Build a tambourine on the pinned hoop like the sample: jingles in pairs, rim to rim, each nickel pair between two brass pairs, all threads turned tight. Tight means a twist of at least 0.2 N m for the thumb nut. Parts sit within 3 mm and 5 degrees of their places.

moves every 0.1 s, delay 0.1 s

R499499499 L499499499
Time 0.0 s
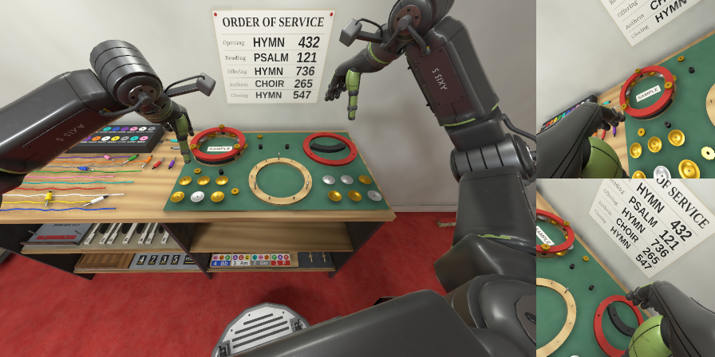C547 R547553372500600500474500597096t515488623i521606624m504606625r487607622l472604602e600552313 L447567348500600500526500403096t515512623i521394624m504394625r487393622l472396602e393544281 E485547

B504498494
B514491480
B525483462
R503502504 B534477448
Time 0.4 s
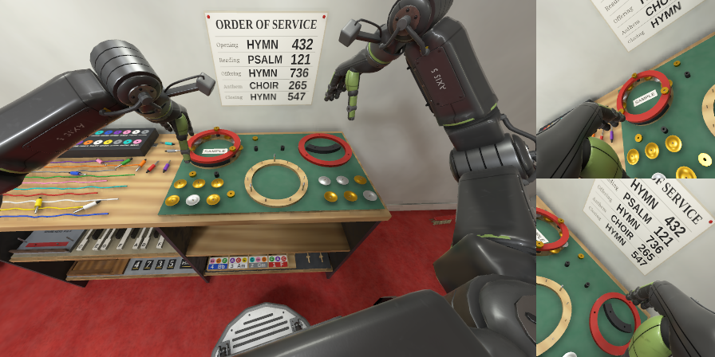C547 R547552373500600501474499597096t515488623i521606624m504606625r487607622l472604602e600553315 L447567348500600501526501403096t515512623i521394624m504394625r487393622l472396602e393544280 E485547

B538474442
B537474445
B531479455
B520487470
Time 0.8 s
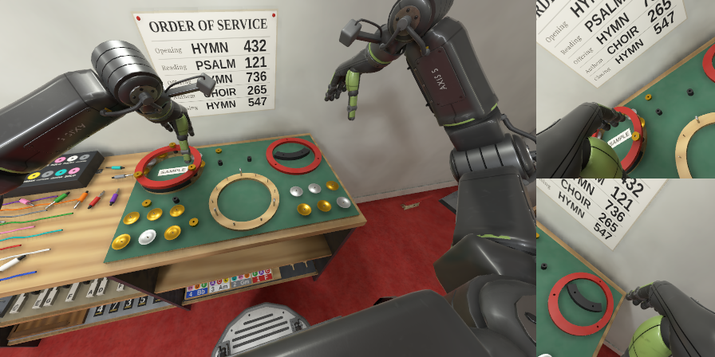C547 R547553372499600499474501597096t515488623i521606624m504606625r487607622l472604602e598552311 L447568347500600499526499403096t515512623i521394624m504394625r487393622l472396602e392544276 E485547

L497496492
hold
hold
hold
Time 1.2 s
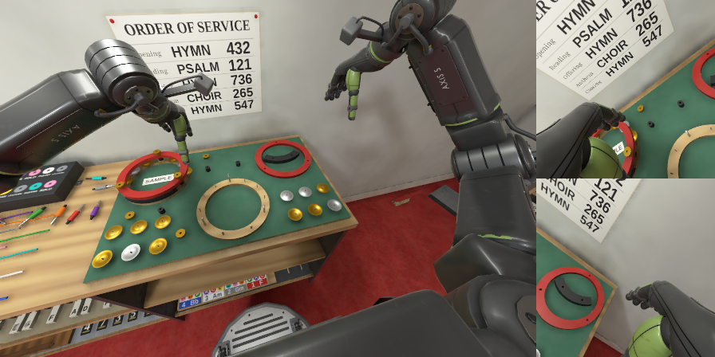C547 R547552371499600500474499597096t515488623i521606624m504606625r487607622l472604602e600552313 L447567347500600500526500403096t515512623i521394624m504394625r487393622l472396602e393544281 E485547

hold
hold
hold
hold
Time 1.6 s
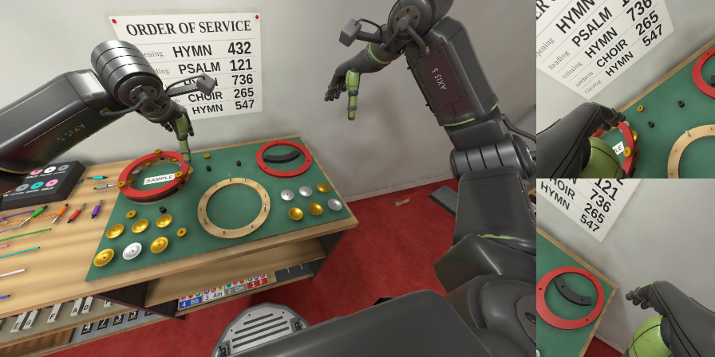C547 R547553372500600500474500597096t515488623i521606624m504606625r487607622l472604602e600552312 L447568348500600500526500403096t515512623i521394624m504394625r487393622l472396602e393544281 E485547

hold
hold
E503500
E519499
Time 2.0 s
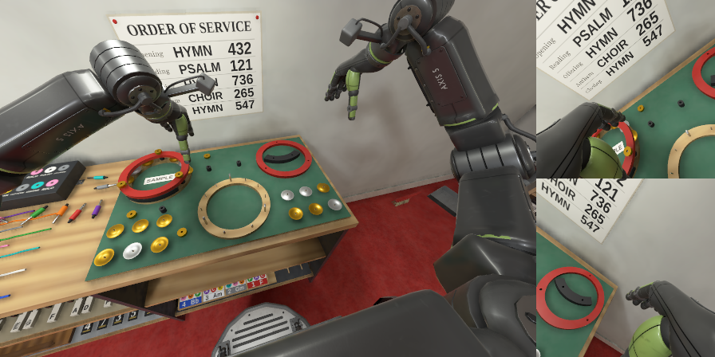C547 R547552372500600500474500597096t515488623i521606624m504606625r487607622l472604602e600552313 L447567348500600500526500403096t515512623i521394624m504394625r487393622l472396602e393544281 E485547

E542497
E558496
E554496
hold
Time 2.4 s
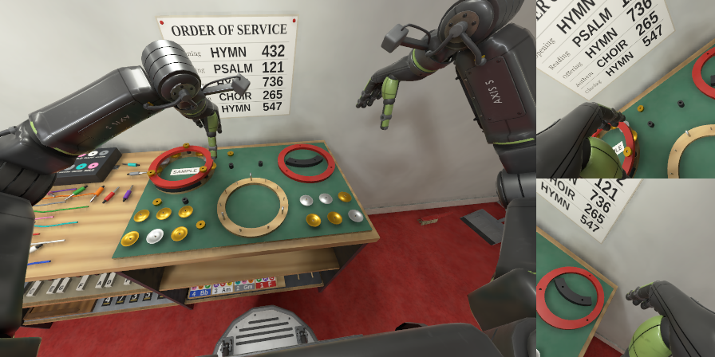C546 R571553362500600500491500600096t515488623i521606624m504606625r487607622l472604602e613553294 L468567355500600500509500400096t515512623i521394624m504394625r487393622l472396602e404544299 E495546

hold
hold
hold
hold
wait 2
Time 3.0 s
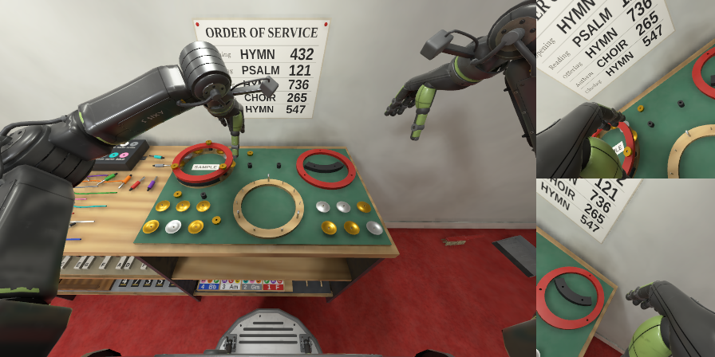C546 R582553355500600500500500600096t515488623i521606624m504606625r487607622l472604602e618553284 L479568357500600500500500400096t515512623i521394624m504394625r487393622l472396602e410544307 E500546

hold
Li498500500m500512501r500507501l500501500
Li496500500m500543488r500533498l502518507
Li495500500m501558464r502561474l505549500
Lm502541455r502553453l507561474
Li498500500m502517467r504527453l505541452
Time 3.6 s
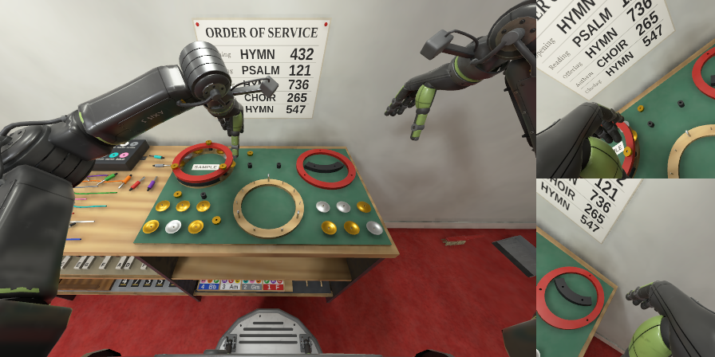C546 R582553355500600500500500600096t515488623i521606624m504606625r487607622l472604602e618553284 L479568357500600500500500400080t515512623i517394624m505439611r486433616l474420609e410544307 E500546

Lm501504487l503514463
Lm500502493r500501492l500500483
Lr500500498
Rm500499500 Lm500500497r500500498l500499497
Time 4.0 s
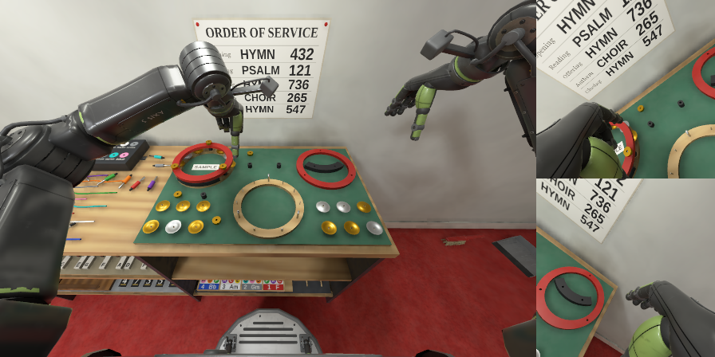C546 R582553355500600500500500600096t515488623i521606624m504606625r487607622l472604602e618553284 L479568357500600500500500400072t515512623i515395624m506456577r490460570l479462563e410544307 E500546

Ri498500500m500488501r500494501l500499500 Lr500500498
Ri496500500m500457488r500467498l502482507 Lr500500498
Ri495500500m501443464r502439474l505451500 Lr500500498
Rm502459455r502447453l507439474
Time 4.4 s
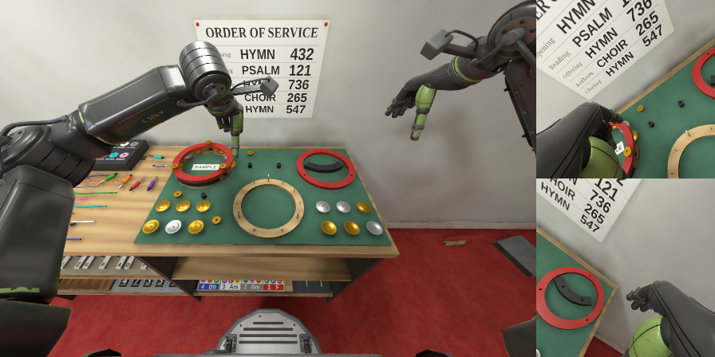C546 R582553355500600500500500600093t515488623i519605624m504586624r487594623l472599605e618553284 L479568357500600500500500400072t515512623i515394624m506457574r490460567l478461560e410544307 E500546

Ri498500500m502483467r504473453l505459452
Rm501496487l503486463
Rm500498493r500499492l500500483
Rr500500498
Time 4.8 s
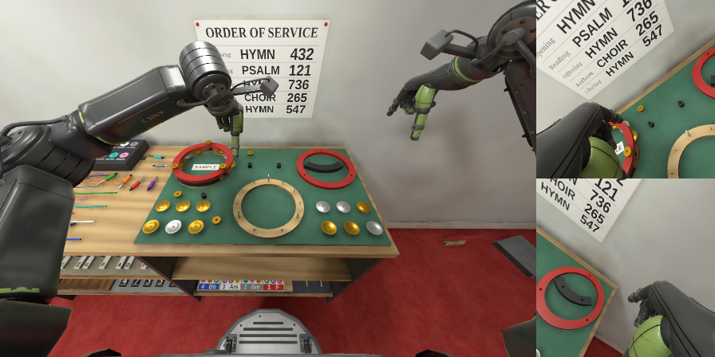C546 R582553355500600500500500600072t515488623i515605624m506544579r490540571l478538565e618553284 L479568357500600500500500400072t515512623i515394624m506456574r490460566l478461560e410544307 E500546

Rm500500497r500500498l500501497
Rr500500498 L501500498500500498500
Rr500500498 L504501497499500496500
Rr500500498 L507502495497499493500e498500499
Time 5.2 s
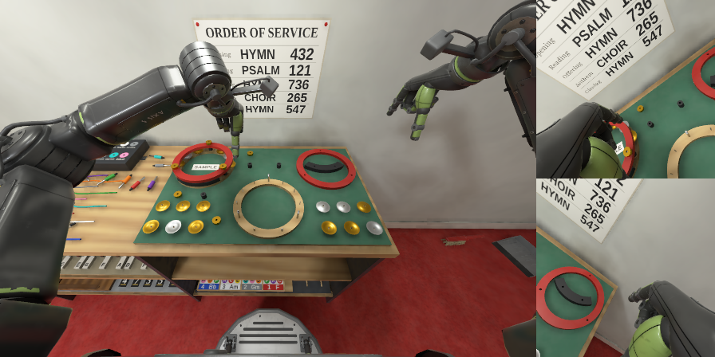C546 R582553355500600500500500600072t515488623i515606624m506544574r490540568l478539560e618553284 L479568357501600500500500400072t515512623i515394624m506456574r490460566l478461560e409544307 E500546

Rl501500500 L511502493496499489500e496499498
L514502491494499485500e494500497
L517502488492498482500e494502497
L520501485491496480500e492502496
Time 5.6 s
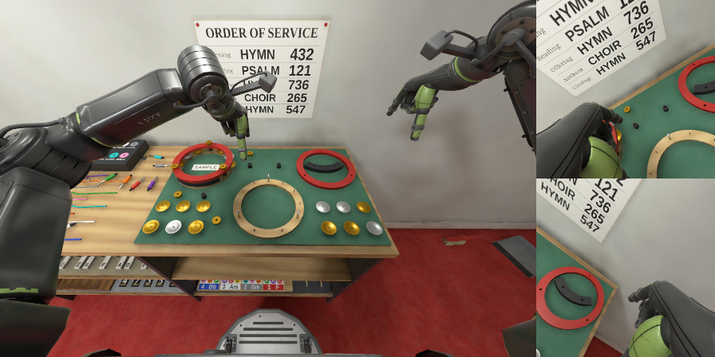C546 R582553355500600500500500600072t515488623i515606624m506544574r490540566l479539560e618553284 L485569354517598494501493400072t515512623i515394624m506456574r490460566l478461560e408545306 E500546

L523499483488495477500e491499495
L525495481485493473500e491502495
L525490479481491471500e489504494
L524485478478490469500e488503493
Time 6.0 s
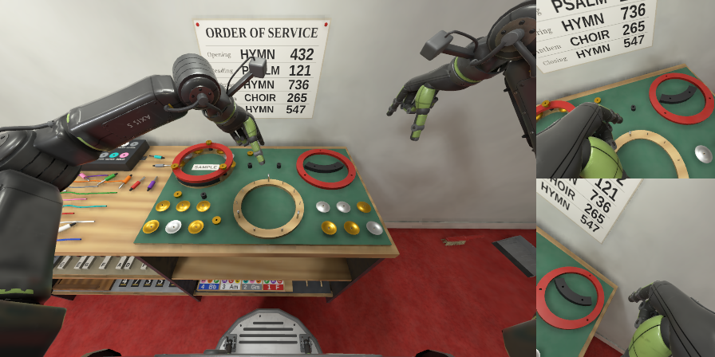C546 R582553355500600500500500600072t515488623i515606624m506544574r490540566l479539560e618553284 L495569348545587482503478402072t515512623i515394624m506456574r490460566l478461560e404545304 E500546

L523479479474488467500e487503492
L520474481470486465500e487501491
L516468485466484464500e486502490
L510463490462483464500e486504490
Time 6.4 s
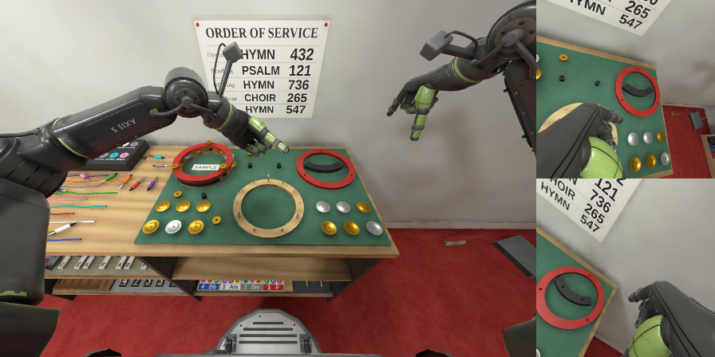C546 R582553355500600500500500600072t515488623i515606624m506544574r490540566l479539560e618553284 L509558337587538468498439421072t515512623i515394624m506456574r490460566l478461560e399546300 E500546

L504460497457482464500e487502490
L496461504453482463500e486504489
L488464511451481463500e486505488
L481469517448481463500e485505487
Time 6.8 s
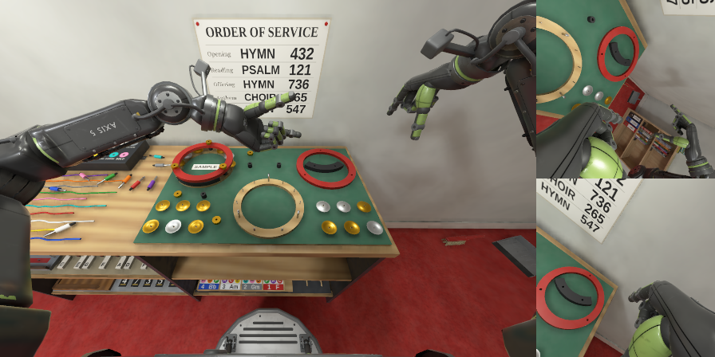C546 R582553355500600500500500600072t515488623i515606624m506544574r490540566l479539560e618553284 L512539337595470493470410469072t515512623i515394624m506456574r490460566l478461560e393547296 E500546

Re500500501 L474479522445482462500e486506487
L467488526444482461500
L462500527444482462500
L459510525445482462500
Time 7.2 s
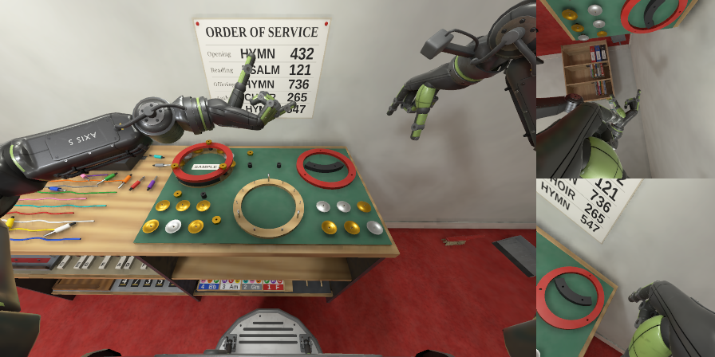C546 R582553355500600500500500600072t515488623i515606624m506544574r490540566l479539560e618552284 L500528349560444557424439521072t515512623i515394624m506456574r490460566l478461560e386547290 E500546

L456522522446481461500e488505484
L455532518448480461500e488505486
Re500501500 L455540512451478461500e489504486
L455546504454477462500e489503485
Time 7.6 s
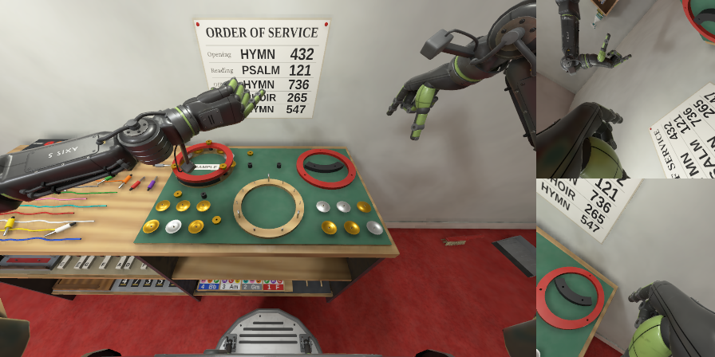C546 R582553355500600500500500600072t515488623i515606624m506544574r490540566l479539560e618552284 L479540361515492599402513516072t515512623i515394624m506456574r490460566l478461560e381550283 E500546

L456549496457475464500e489502485
L458549489460473466500e491501486
L461550483463472470500e492501487
L463549477466471473500e493501488
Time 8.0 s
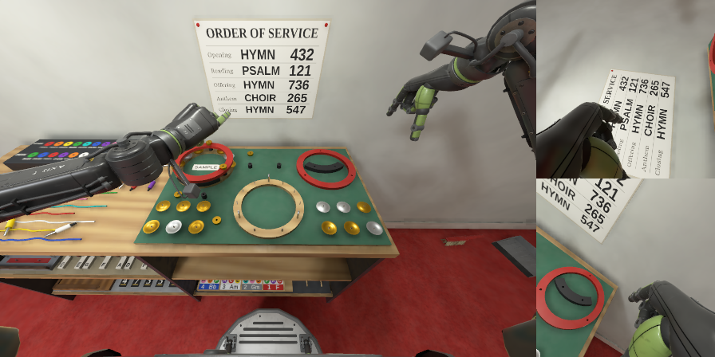C546 R582553355500600500500500600072t515488623i515606624m506544574r490540566l479539560e618553284 L459564360493555583429556457072t515512623i515394624m506456574r490460566l478461560e376551275 E500546

L465545472470470476500e494499489
L468541468474470480500e494500489
L472535466477472484500e495501490
L475531465479473487500e496500492
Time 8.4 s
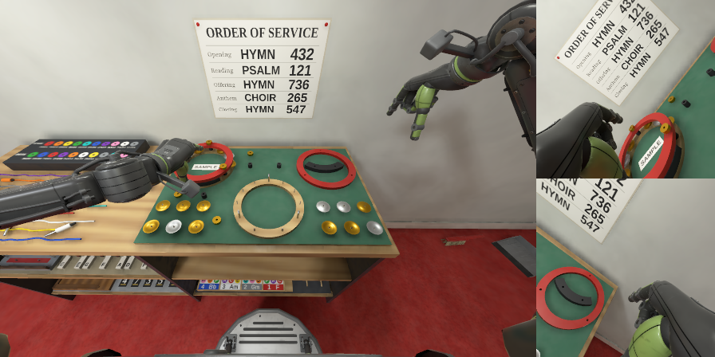C546 R582553355500600500500500600072t515488623i515606624m506544574r490540566l479539560e618553284 L444586347492589544479542412072t515512623i515394624m506456574r490460566l478461560e373551269 E500546

L478526466482475490500
L481521469485478493500
L483517472487481495500
L487512475489484496500
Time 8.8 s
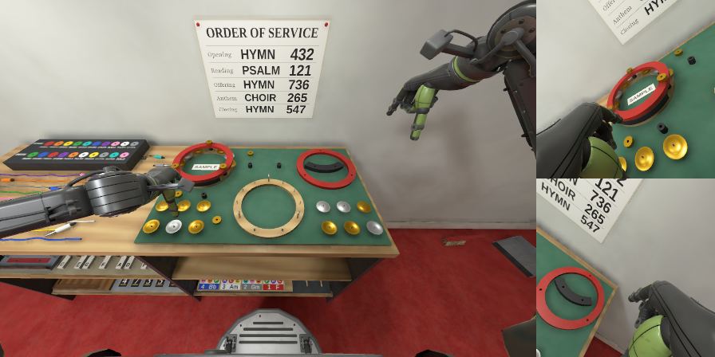C546 R582553355500600500500500600072t515488623i515606624m506544574r490540566l479539560e618553284 L434599332497599515521516403072t515512623i515394624m506456574r490460566l478461560e371552265 E500546

L490508480492488498500
L492506484494491499500
L495504489496494500500
L498501495498497500500
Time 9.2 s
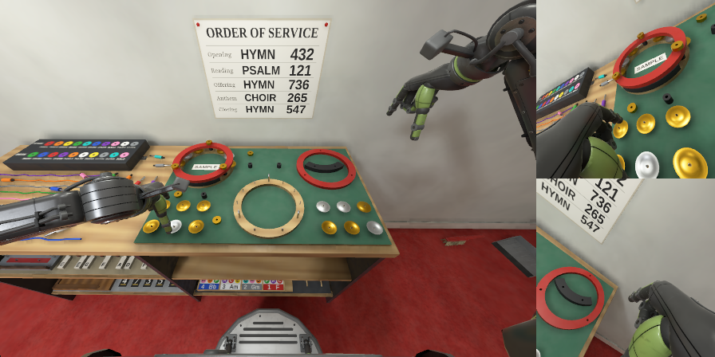C546 R582553355500600500500500600072t515488623i515606624m506544574r490540566l479539560e618553284 L429604322500600502540502408072t515512623i515394624m506456574r490460566l478461560e370552262 E500546

hold
hold
hold
hold
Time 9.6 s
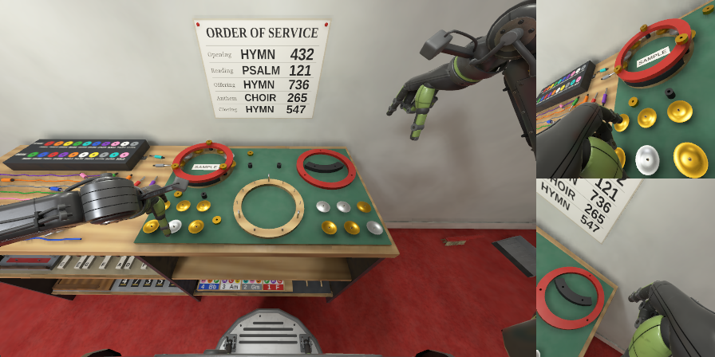C546 R582553355500600500500500600072t515488623i515606624m506544574r490540566l479539560e618553284 L428604321500600500543500410072t515512623i515394624m506456574r490460566l478461560e370552262 E500546

L500498498
hold
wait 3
R499500499
R499501500500501502500
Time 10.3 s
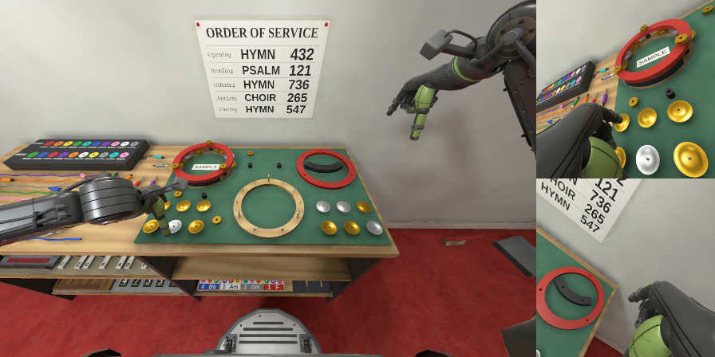C546 R582553355500600500500500600072t515488623i515606624m506544574r490540566l479539560e618553284 L428604321500600500543500409072t515512623i515394624m506456574r490460566l478461560e370552262 E500546

R498503500499503503500
R497504501499504504500
R495506502499504505500
R495507502498506506500
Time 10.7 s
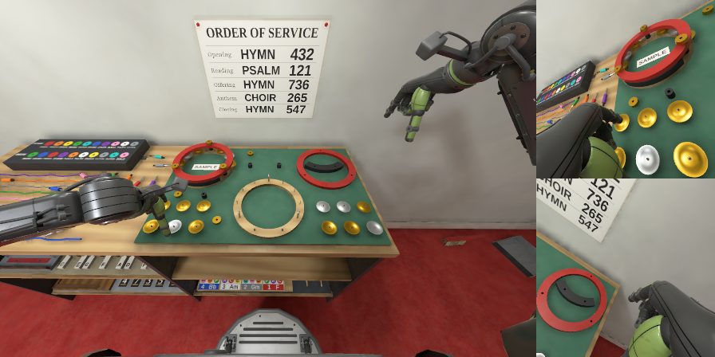C546 R580555356494600499504501600072t515488623i515606624m506544574r490540566l479539560e618554285 L428604321500600500543500409072t515512623i515394624m506456574r490460566l478461560e370552262 E500546

R495509502498507507500
R494511503498508509500
R493512504497509510500
R492514505497510511500
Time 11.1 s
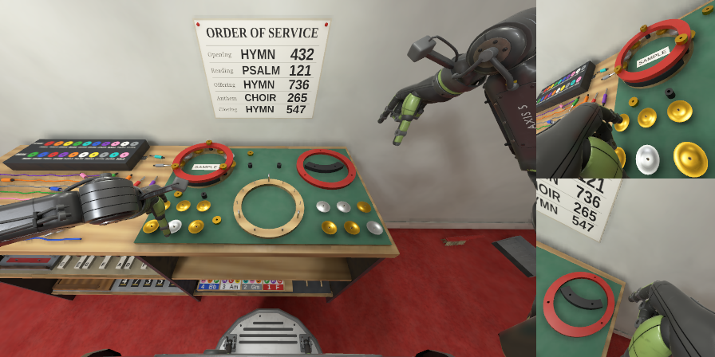C546 R578559357484599497513505599072t515488623i515606624m506544574r490540566l479539560e617556285 L428604321500600500542500409072t515512623i515394624m506456574r490460566l478461560e370552262 E500546

R491515505496512511500
R490517505495513512500e499507500
R490518505495514514500e500506499
R490519505494515515500
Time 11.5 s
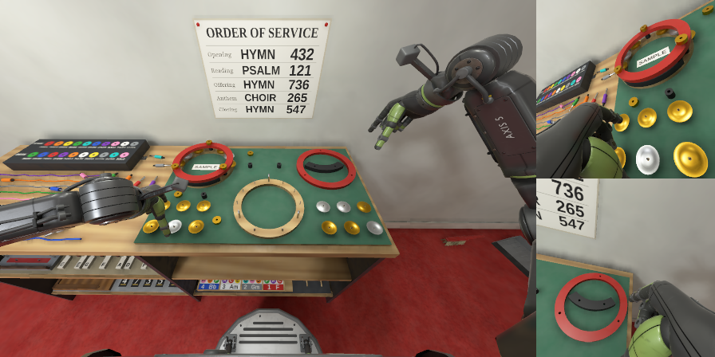C546 R572567360464593495531517594072t515488623i515606624m506544574r490540566l479539560e617560285 L428604321500600500543500409072t515512623i515394624m506456574r490460566l478461560e370552262 E500546

R489520505494516515500
R488521505493518516500
R487522504492519517500
R487521504491519517500e499510498
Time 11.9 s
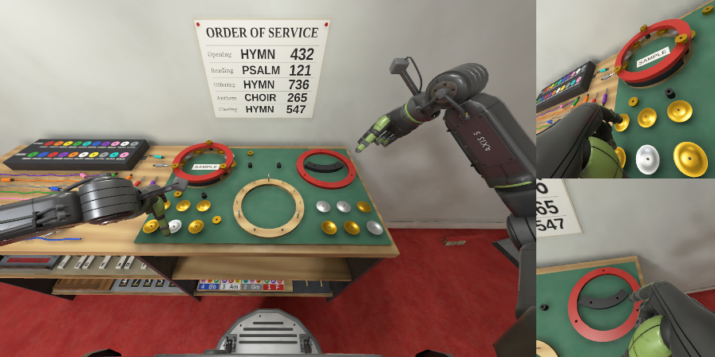C546 R566576363441581498547536580072t515488623i515606624m506544574r490540566l479539560e616565285 L428604321500600500543500409072t515512623i515394624m506456574r490460566l478461560e370552262 E500546

R486520503490520518500e499508498
R484520502488521520500e499509498
R481518501487521522500e499509498
R478514500486521523500e499508498
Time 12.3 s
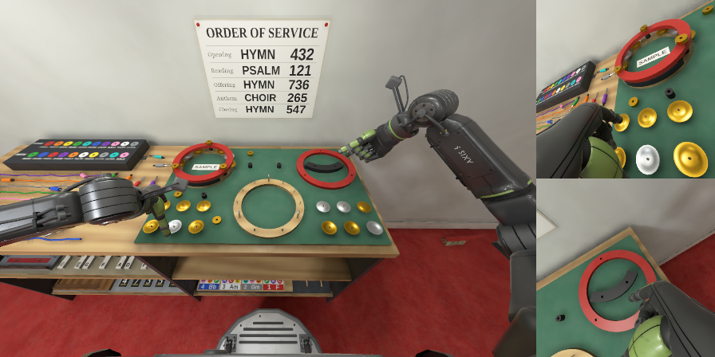C546 R560584365423564506554560559072t515488623i515606624m506544574r490540566l479539560e615569284 L428604321500600500543500409072t515512623i515394624m506456574r490460566l478461560e370552262 E500546

R475509498484521525500e499505499
R472503496482520527500e500502499
R470496494479520529500e501499499
R468487492476520532500e502496499
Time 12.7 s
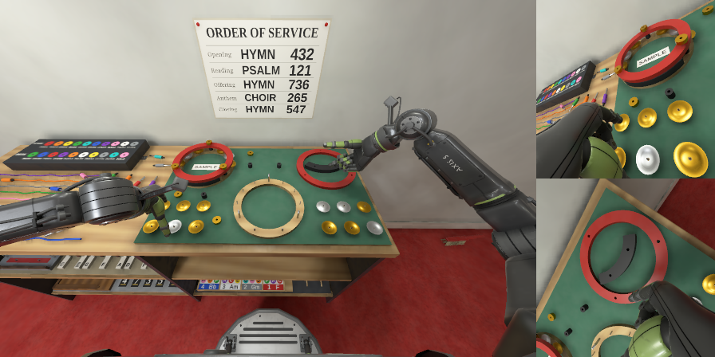C546 R546587365407530523535592519072t515488623i515606624m506544574r490540566l479539560e615572283 L428604321500600500543500409072t515512623i515394624m506456574r490460566l478461560e370552262 E500546

R467479491473519533500e502494500
R470474491470517533500e503491500
R474471491468516533500e503490500
R478470492465516532500e504488499
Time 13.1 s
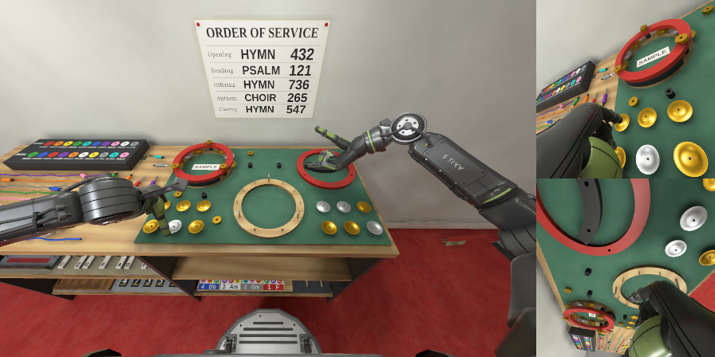C546 R533577362410498544485595473072t515488623i515606624m506544574r490540566l479539560e616569283 L428604321500600500543500409072t515512623i515394624m506456574r490460566l478461560e370552262 E500546

R482471493462515531500e504487499
R487472496459515530500e504489498
R491474498457514530500e503489499
R494478500455514530500e504490497
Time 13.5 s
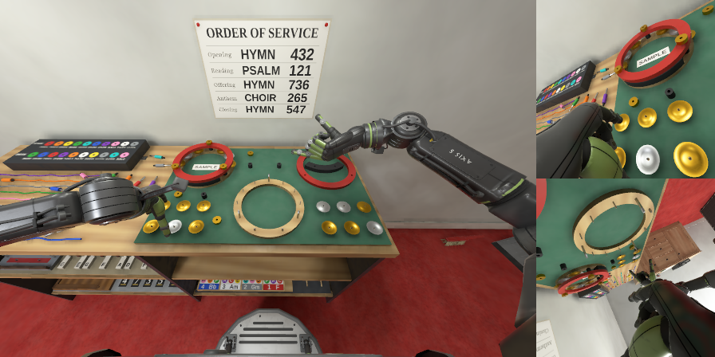C546 R526565361427494568438548438072t515488623i515606624m506544574r490540566l479539560e618564283 L428604321500600500543500409072t515512623i515394624m506456574r490460566l478461560e370552262 E500546

R497481503453514529500e504489497
R500484504451513529500e503489498
R503487506450512529500e504490496
R506491507450512529500e503490497
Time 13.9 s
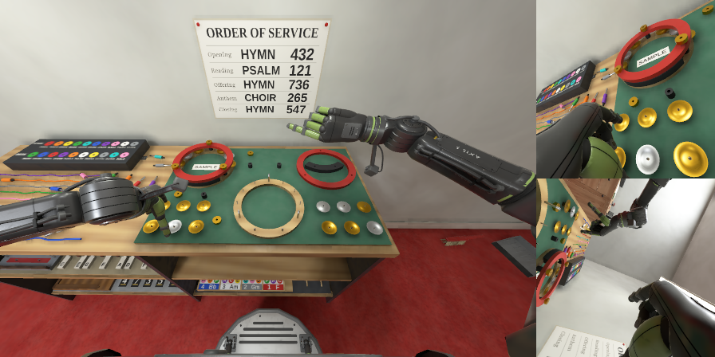C546 R526559364441521578420469448072t515488623i515606624m506544574r490540566l479539560e619559282 L428604321500600500543500409072t515512623i515394624m506456574r490460566l478461560e370552262 E500546

R508495509449512529500e503490497
R509499509448512529500e503490497
R508503509448513529500e502491497 Le499497501
R506509509447514529500e502492498
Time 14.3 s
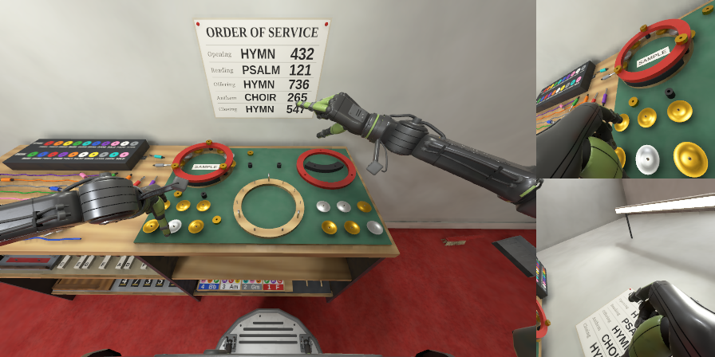C546 R529559367438551559443419511072t515488623i515606624m506544574r490540566l479539560e621553280 L428604321500600500542500409072t515512623i515394624m506456574r490460566l478461560e370552262 E500546

R502516507445515529500e500491502
R495523503445516526500e496490504
R488529497448517520500e493489509
R483533490453516512500e491489512 L500499499
